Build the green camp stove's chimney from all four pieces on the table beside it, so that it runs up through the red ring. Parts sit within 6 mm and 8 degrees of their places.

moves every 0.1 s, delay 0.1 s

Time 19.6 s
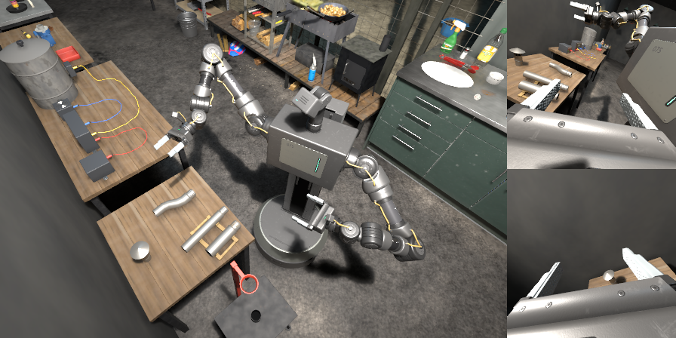C553 R407719434438511422429534562110e454679545 L553754390421514559558487580110e664775352

hold
B500500496
B500500487
B500500473
R499500502 B500500460
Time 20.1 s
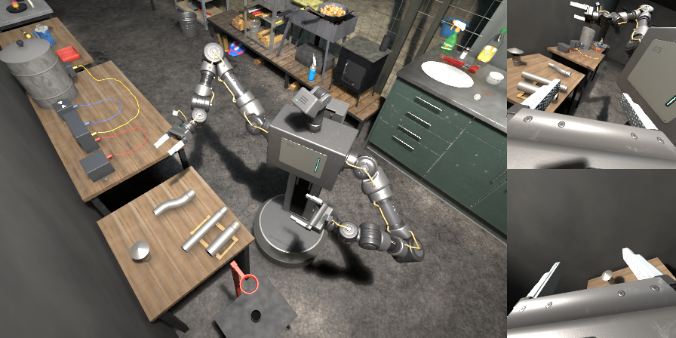C553 R406719440435511425431534564110e456679549 L550754390423513562561487578110e660775349

L499500501 B500500449
R500500502 B500500440
B500500432
R500500501 B500500427
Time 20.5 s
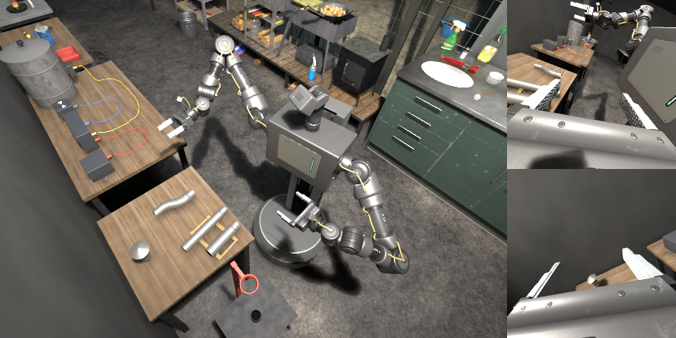C553 R403719466425511435441534574110e467679564 L538754395433514573572487568110e644775339

B500500424
L500499501 B500500423
B500500426
L500500500 B500500429
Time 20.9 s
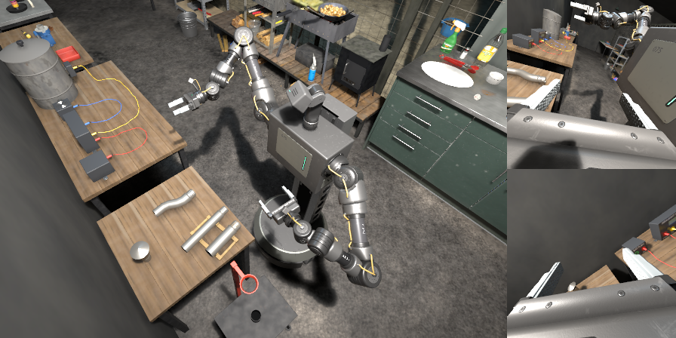C553 R406719509411511456462534586110e496679590 L519754407454514588587487548110e604775325

B500500436
B500500445
B500500456
R500499499 B500500468
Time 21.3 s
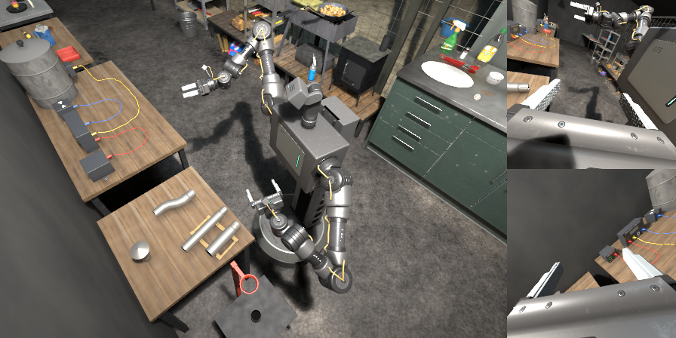C553 R415719537405511472477534591110e517679601 L509754417469514594594487533110e579775322

R500499498 B500500481
R500500498 L501500499
R500500498 L501500498
hold
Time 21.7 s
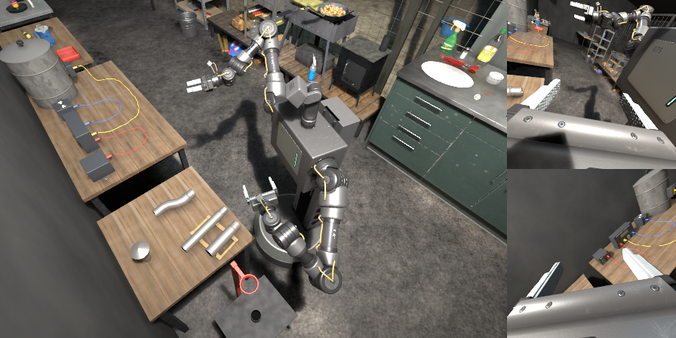C553 R417719542404511475480534592110e522679603 L507754419472514595595487529110e573775322

hold
R500500500
hold
hold
L500500500499499498500
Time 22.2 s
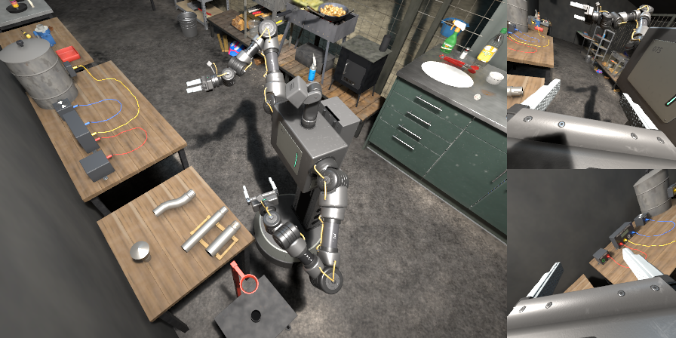C553 R417719542404511475480534592110e521679603 L507754419472514595595487530110e574775322

L499501499498498495500
L497502499498497491500
L496503499497496488500
L495504498496494486500
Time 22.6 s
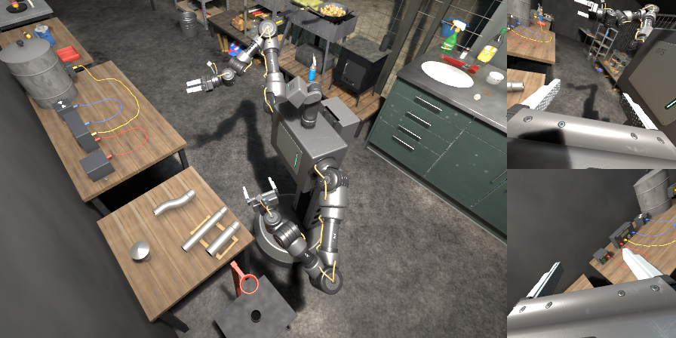C553 R417719542404511475480534592110e521679603 L507755419471517594593481532110e573773321

L494505497495493484500
L493507496495491482500
L491509495495490481500
L489511494494488480500
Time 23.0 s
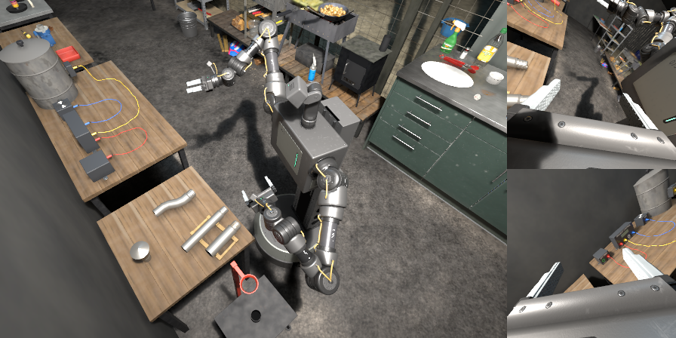C553 R417719542404511475480534592110e521679603 L504757418467530589583463543110e568767320

L488513492494487478497
L487514491494485477500
L485516490495484477496
L484518488495483477500
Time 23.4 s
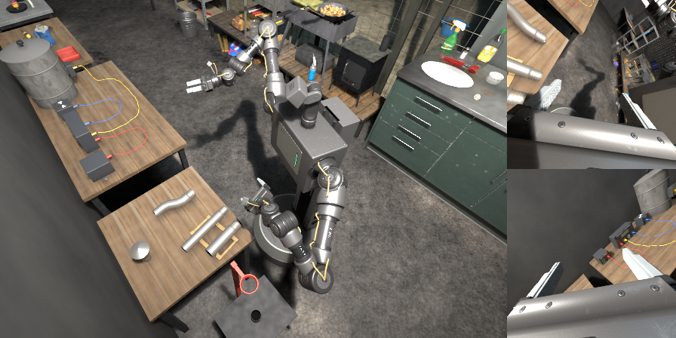C553 R417719542404511475480534592110e521679603 L499762414463548580558445560107e560760319

L483521486495482477496e478482503
L481522485494482478500e480476501
L480524484494481478495e482470500
L479525482494481479500e483470501
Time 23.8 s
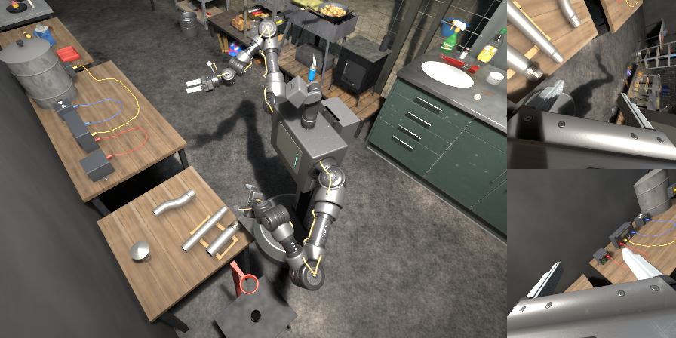C553 R417719542404511475480534592110e521679603 L492771409464565567521436574100e551752320

L478527480494481479495e482470503
L477529478494481479500e479470506
L475531476493481479497e478472509
L474533473492481480500e474472512
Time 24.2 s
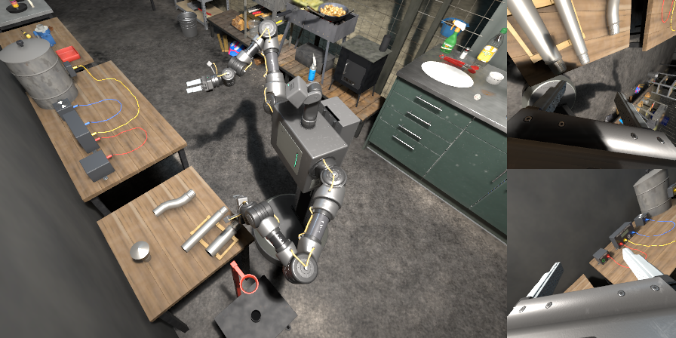C553 R417719542404511475480534592110e521679603 L483782401470580552480442579090e543740321

L472535471490481480500e468474517
L472536470489482480500e464474525
L473536471488483481500e461476529
L476533473487485484500e462482532
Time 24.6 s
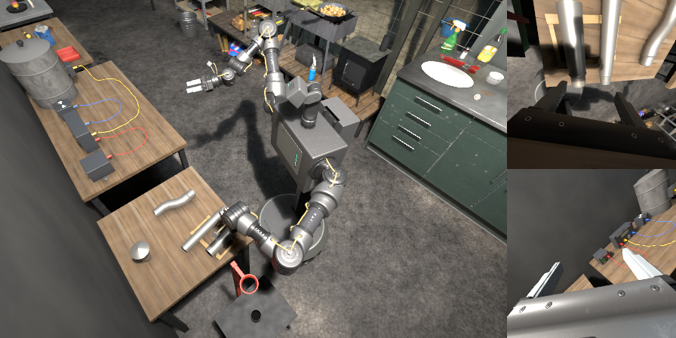C553 R417719542404511475480534592110e521679603 L472797389485593534444463574087e530729328

L480529477488487486500e465488532
L487522485491490491500e475495525
L493514492493494495500
L498507497
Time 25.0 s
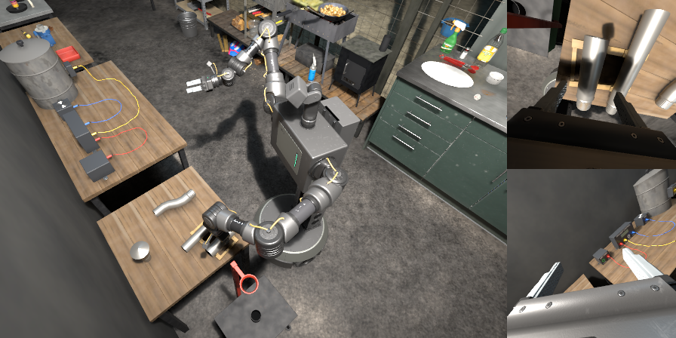C553 R417719542404511475480534592110e521679603 L463809378500599517424489564087e515724342

hold
L500501500500500500500
hold
hold
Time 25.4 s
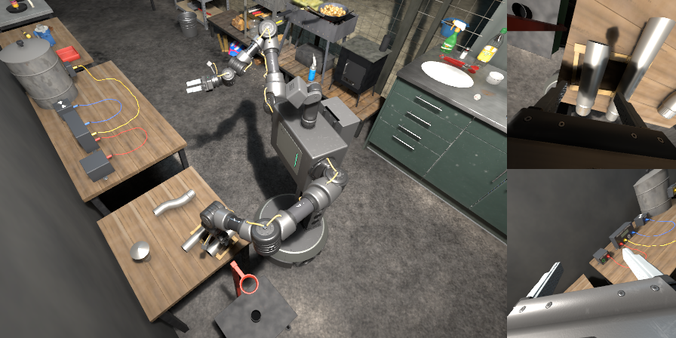C553 R417719542404511475480534592110e521678603 L463811378501599515424491564087e515724343

hold
hold
L501505501
L501511502500500500496
L501521503
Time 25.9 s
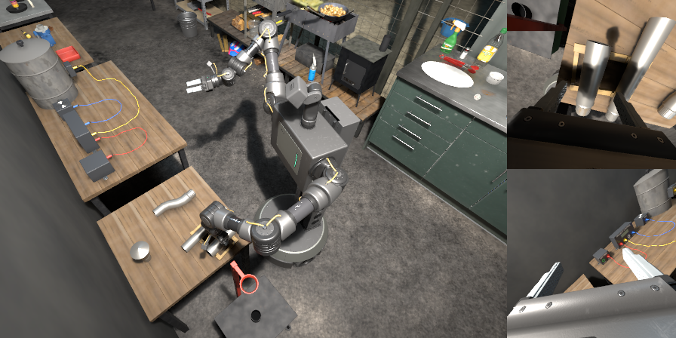C553 R417719542404511475480534592110e521679603 L463811378501599515424491564087e515725343

L500528504500500500492
L501532506
L501532505500500500496
L501528504
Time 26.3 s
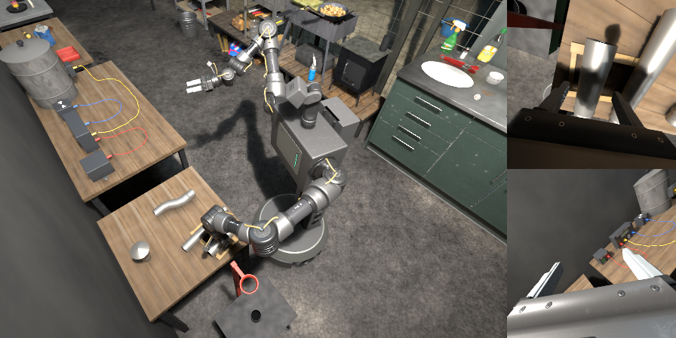C553 R417719542404511475480534592110e521678603 L463822380501599515424491564079e513732344

L501523503
L500514502
L500509502
hold
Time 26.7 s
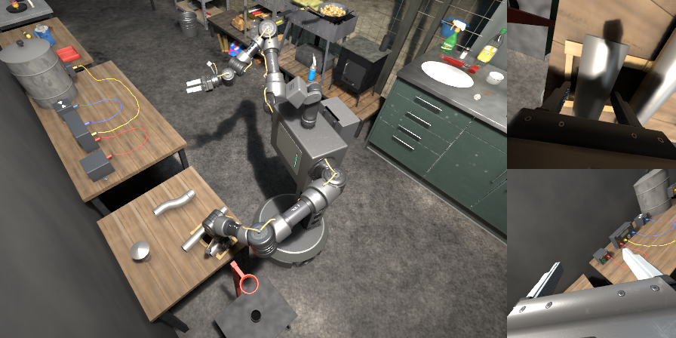C553 R417719542404511475480534592110e521678602 L463832381501599515424492564075e512738346

L500501500
hold
L500500500500500500460
L501500500500500500460
L501500500500500500460
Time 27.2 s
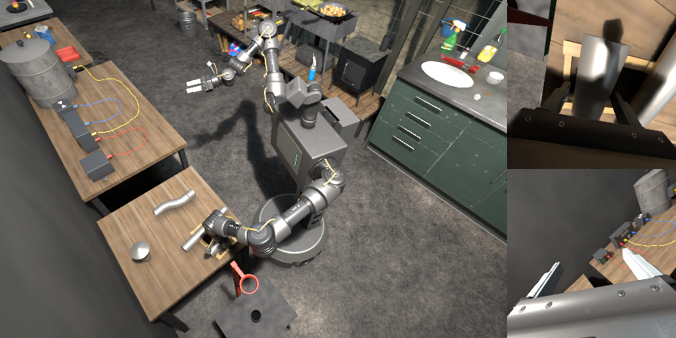C553 R417719542404511475480534592110e521679603 L463833381501599515424491564075e512739346

L500500500500500500460
L500500500500500500460
L500500500500500500490
L500498500500500500490
L500494500500500500490
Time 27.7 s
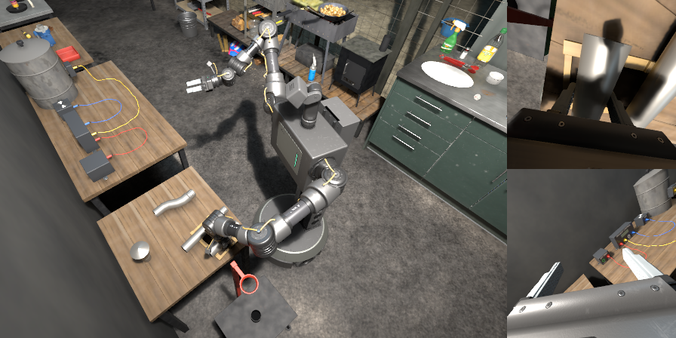C553 R417719542404511475480534592110e521679603 L463833381501599515424491564055e512739346

L500487500
L500479500
L500474500
L500473500
